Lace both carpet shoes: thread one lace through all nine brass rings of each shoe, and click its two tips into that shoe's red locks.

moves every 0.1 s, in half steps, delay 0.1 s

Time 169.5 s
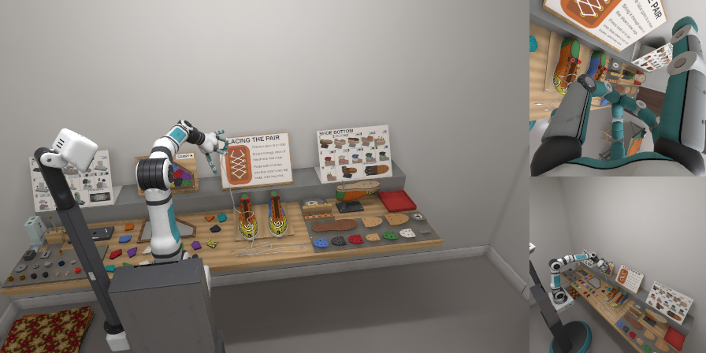C532 R448687610558565548579468448004t500491632i601467639m507508632r493509632l398467638e413640478

R497464500
R497466500500500500500
R497466500
R497470500
R497472500
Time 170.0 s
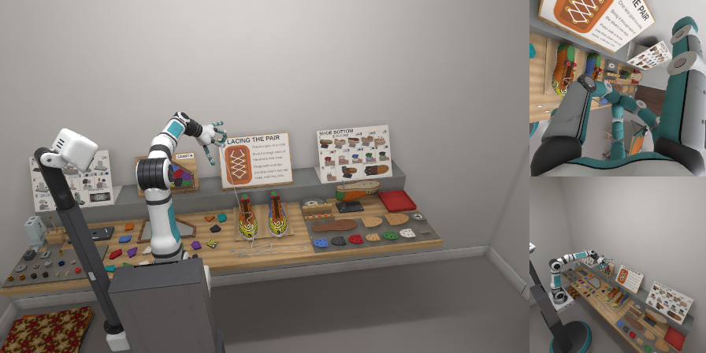C532 R446678611559564549579469446004t500491632i601467639m507508632r493509632l398467638e412640478

R500482497t500503498m497498498r502497498l501500500
Ri498501501m497497497r503497497l502501501
Rt500504497i497501502r503496496l503501502
Ri496501503m497496497l504502503
Rt500505497i495502503r504495496l505502503
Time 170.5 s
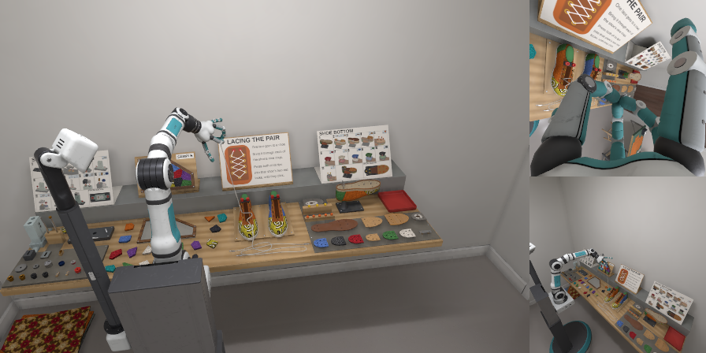C532 R446675611559564549579469446004t500492632i599468639m507508632r493509633l400468639e412640478

R503510500501502507500t500505496m496496496r504495495l505502503
R505524503500504516500i497501502r504494495l505501502
R509544508500508526500t500505496i496501502m496495496l505501502
R510560512500510534500
R513580515496516545500l503501502
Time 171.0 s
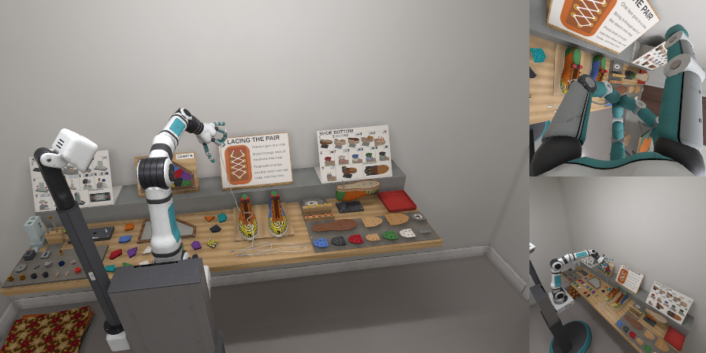C532 R446681612553570547580477444004t500492632i594470643m507508632r493509633l408470643e413641480

R515594518492522553500i497501501
R516604523490530557500
R516606523488534557500
R516608526484536550500
R516608526481536539500
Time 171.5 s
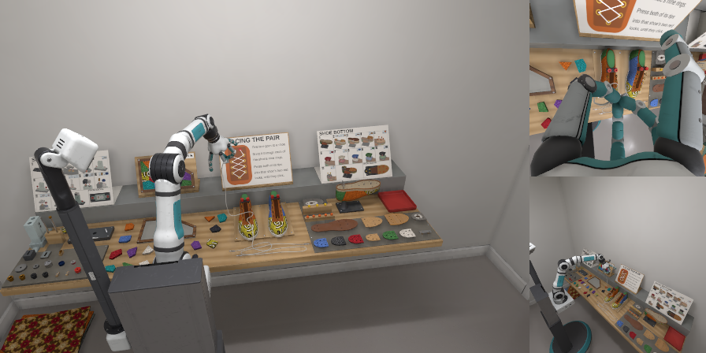C532 R449710618520593530564511424004t500492632i589471645m507508632r493509633l411471645e420648501

R516608528480532527500
R516606531480528514500
R514606535483524501500
R513606538484520493500
R513604538484518490500
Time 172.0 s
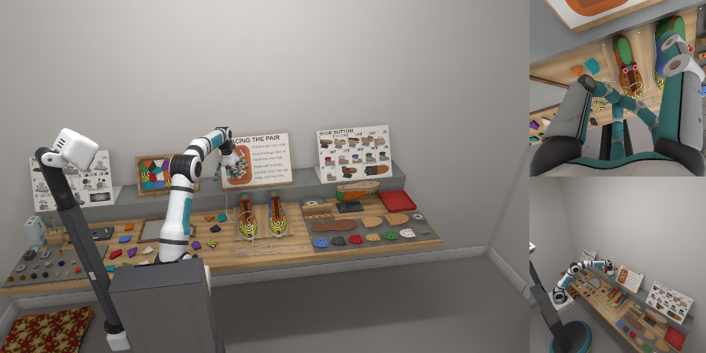C532 R453740627511599509539504408004t500492632i589471645m507508632r493509633l411471645e426665524

R515602537485518489500
R520592533490512490500
R521578529495508494500
R525562521499504496500
R526552515
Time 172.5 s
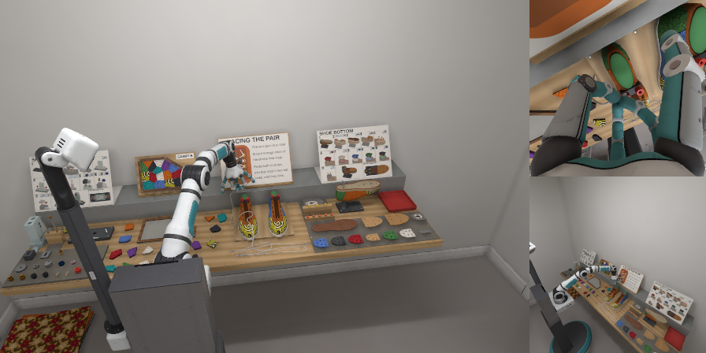C532 R458765636518598496528491404004t500492632i589471645m506508632r493509633l411471645e428686540

R526540510t500504497m495496495r504493494
R524534504
R521522501
R517512499500500500500t500504498m496496496r503494495
R509504498t500501499m499499498r501498498
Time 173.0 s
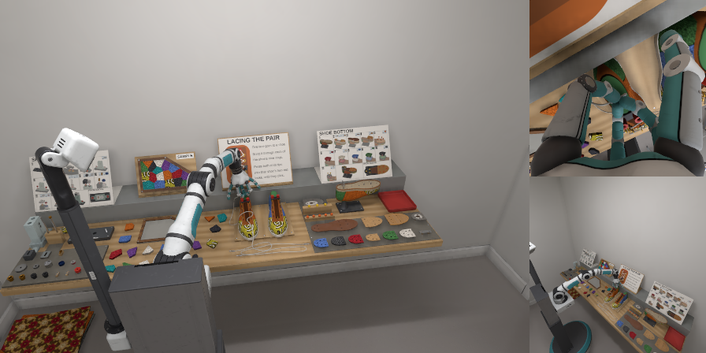C532 R465774638519598496528491404004t500492632i589471645m506508632r493509633l411471645e431693542

Rt500499500m500501500r500501500
hold
R500498497t500499500m501501500r499501500
Rt500499500r499501500
Rt500497500m502502500r498503500
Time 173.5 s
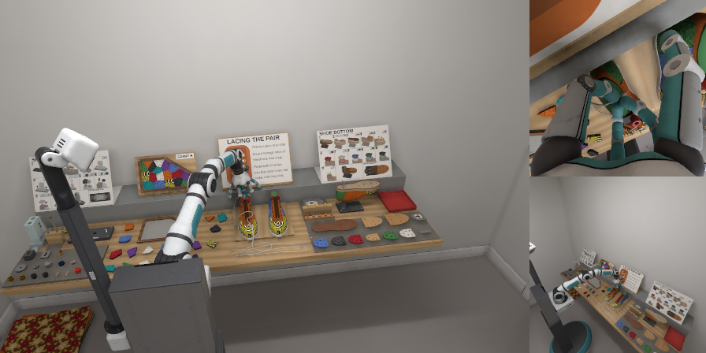C532 R465775638519598496528491404006t500491632i589471645m507509632r492510633l411471645e431693543

Rt500497500r499502500
hold
hold
hold
R499488498
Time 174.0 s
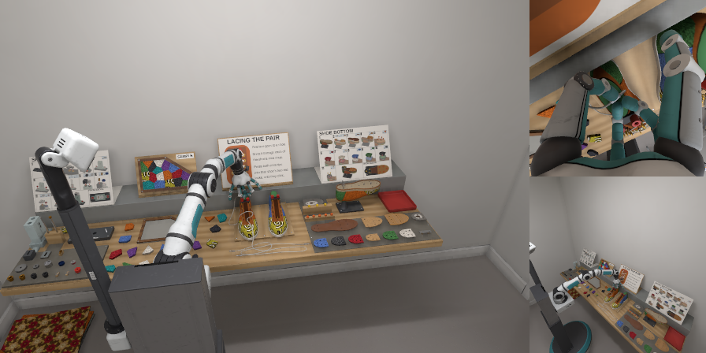C532 R465775638519598496528491404011t500487632i589471645m509511633r491512632l411471645e431693543

R496478498
R492478496503508503500t500499500i511497494m500501500l489497494
R491488495504518507500i516495491l485495491
R491494495506528513500t500498501i516495490l485495491
R491498495508536516500t500499501i513496490l488496491
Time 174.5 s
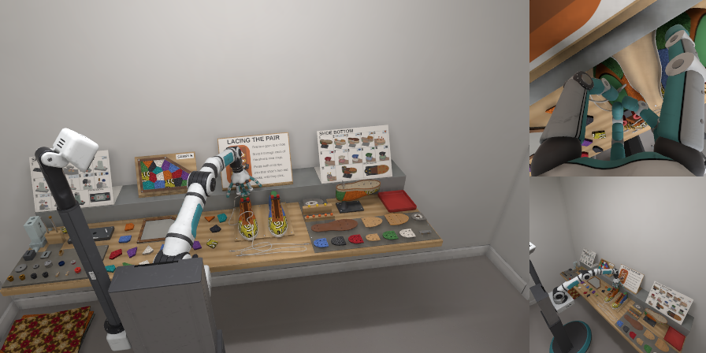C532 R464771638515599497519494402012t500487632i601467639m509511633r491512632l400467639e432691542

R491500492506534516500i509497493l491497492
R492498494505526512500i506498495l493498494
R495498497502514506500
hold
hold
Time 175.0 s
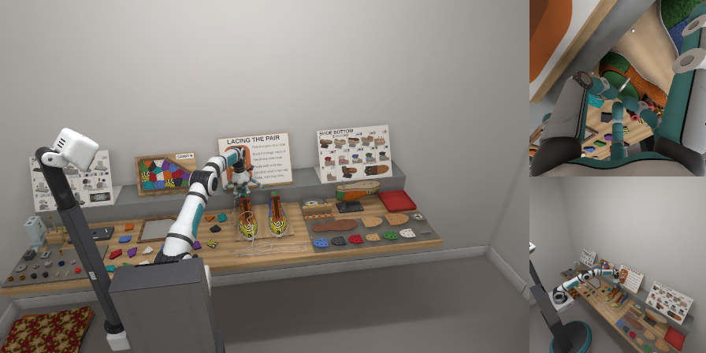C532 R462771637504600499497499400013t500486633i612464630m509512633r491512632l387463629e433690541

hold
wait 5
R502506496500498500500
R505516496500496500500
R503518497
R502514499
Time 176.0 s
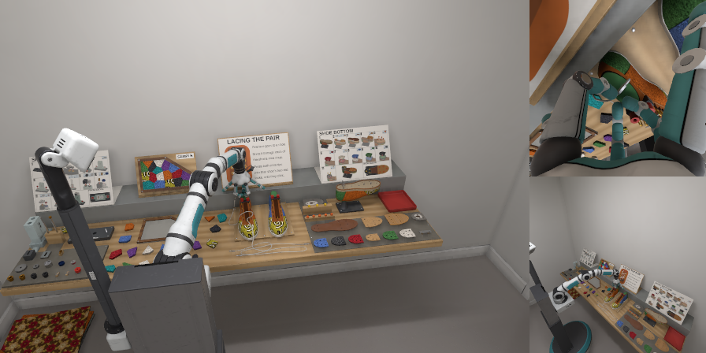C532 R462773637504600498499499400013t500486633i612464630m509512633r491512632l387463629e434691541

R500506497
hold
Rm500501501
Rt500502500m499500501r501499500
Rt500505500m497497501r503496500
Rt500505500
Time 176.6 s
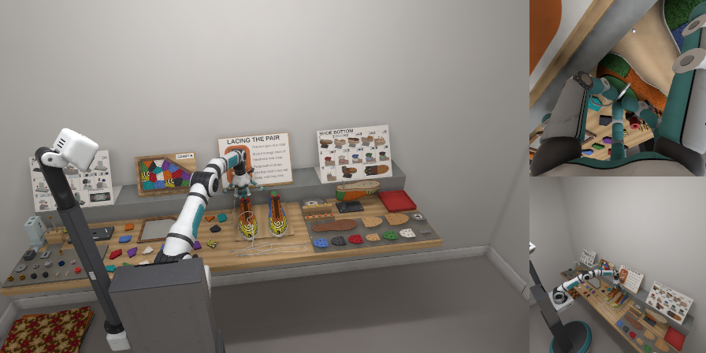C532 R462775637504600498499498400011t500487633i612464630m508511632r492511633l387463629e434692541

R499502498t500505500m497497501r503496500
Rt500505500m497497501r503496500
Rt500500499m500501500r504495500
Rt500499499r505494501
Rr505494500
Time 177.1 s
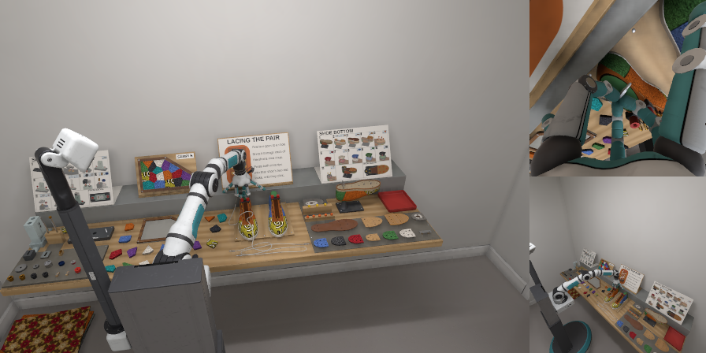C532 R462775637504600499499499400003t500491633i612464630m507508633r494506634l387463629e434692541

Rr505495500
Rr502500499
Rt500504497i499500501m497498498r502499498l501500501
Rt500505496i496501504m497497497r503499497l504501503
R500502497i494502505l506502505
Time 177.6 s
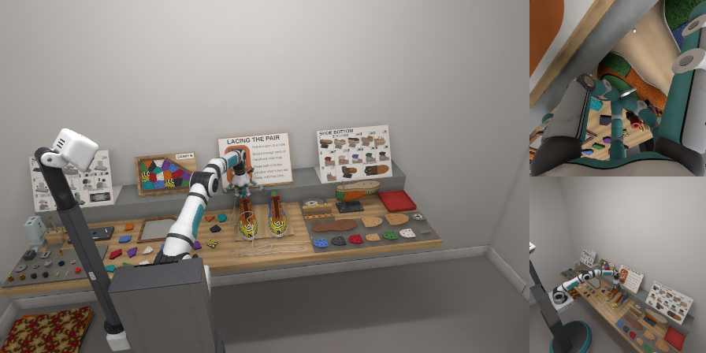C532 R462775637504600499499499400002t500490633i611464631m507509632r496503633l389464631e434692541

R500492497i494502505m497497498r503498498l506502505
R500482497t500505497i494502505l506502505
R500474497t500504497i494502505m497498498l506502505
R500472497t500502499i494502504m498499499r502499499l506502504
R500472497i499500500l503501502
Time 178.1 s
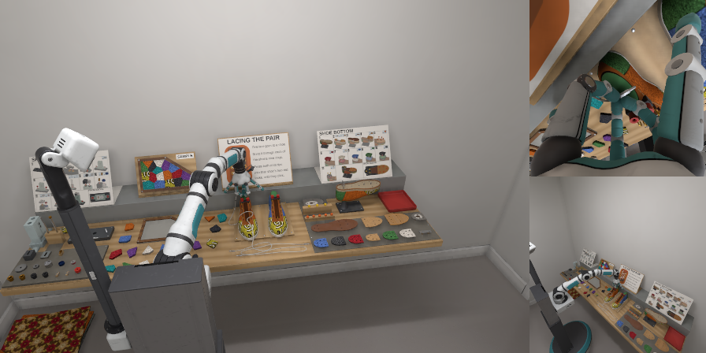C532 R462771637504600498499499400001t500491633i602467639m507509633r496503633l398467638e434690541

R500476497t500502498i502499498
R500486497t500502498i499500500l501500500
Ri499501501l500500499
hold
Rl498500499
R500496497
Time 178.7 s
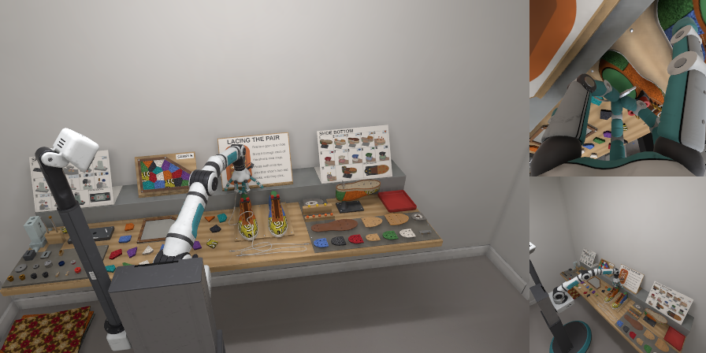C532 R462768637504600498499498400002t500490633i601468639m507509633r496503634l400467638e434689540

R499488493i500499499l499500500
R500482487502496499500
R501486470504492499500
R501494455507488499500
R501498442511482501500
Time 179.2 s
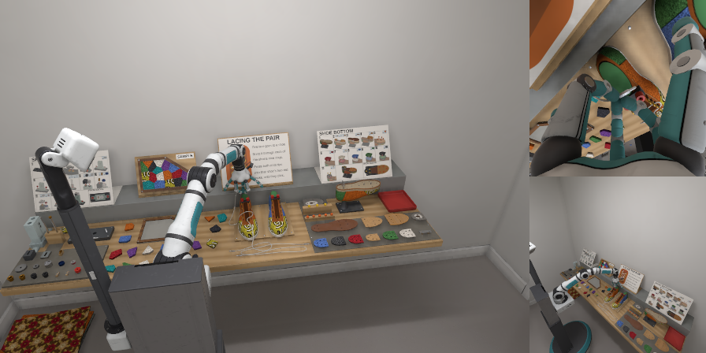C532 R462766633505600501503500400002t500490633i601467638m507509633r496503634l398467638e433684537

R502500436514478501500
R502500443514480504500
R501500457511482507500t500503498i500500501m498498498r503498498l501500500
R500502466509484508500i498501502l502500501
R502502465509482508500
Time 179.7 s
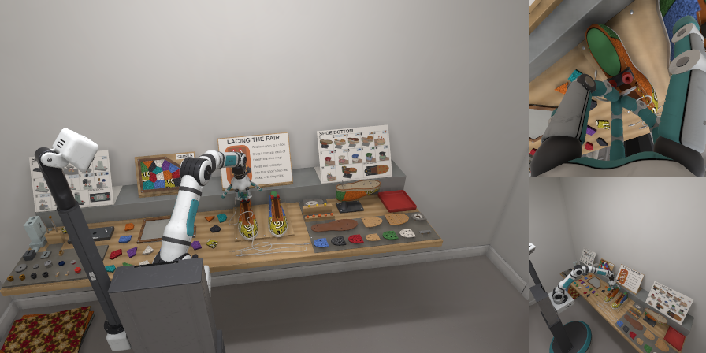C532 R462767619500599514522513403001t500490633i601467638m507509633r496503634l400467639e433664522

R504502455509476511500i499501501
R502504446507472512500i501500499l499500500
R502506446502474512500i501500499l499500500
R501506457496476511500i499500500l501501501
R502514477495484507500i497501502l503501502
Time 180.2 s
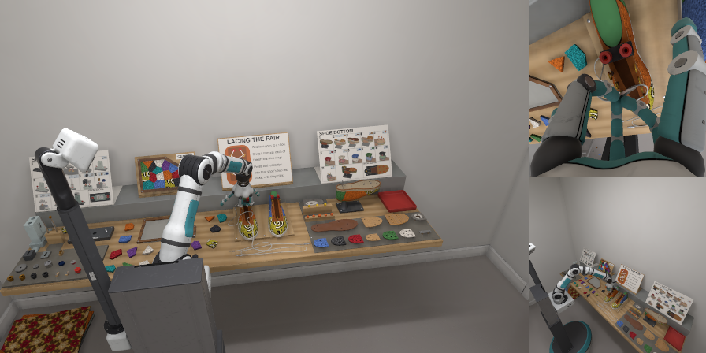C532 R463768607486598516542520411001t500491633i600468639m507509633r496503634l399467639e435659514

R503520495495492504500t500504497i495501503m497497497r504497497l503501502
R504522505i495502503m497498498r503498498l504501502
R504518507t500502499i498501501m498499499r502499499l502500501
R501510504t500502498i502500499r503499498
Ri503499498r503499499l498499499
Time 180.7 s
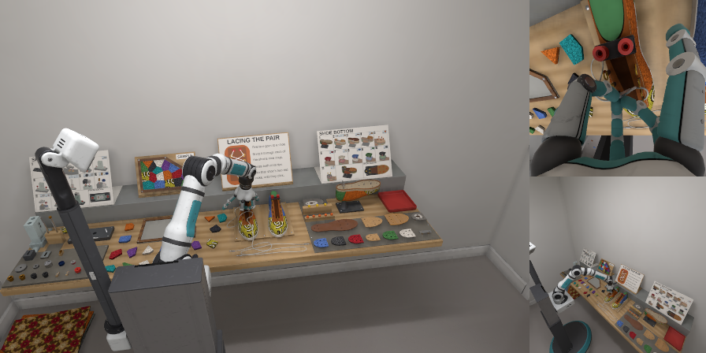C532 R463773608484598513545519412001t500491633i595469642m507509633r496503634l403468641e437662517

Ri504499498l497499498
Ri503499498l497499498
Ri503499498
Rl498500499
hold
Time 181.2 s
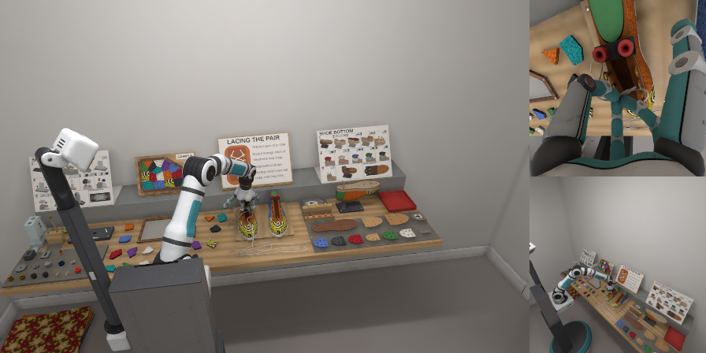C532 R463773608484598513544519412002t500490633i600468639m507509633r496503634l400467639e437662518

Rl499500499
R500498497501498502500
R504502499
R508504501
R508504504502502499500
R507502502502504496500
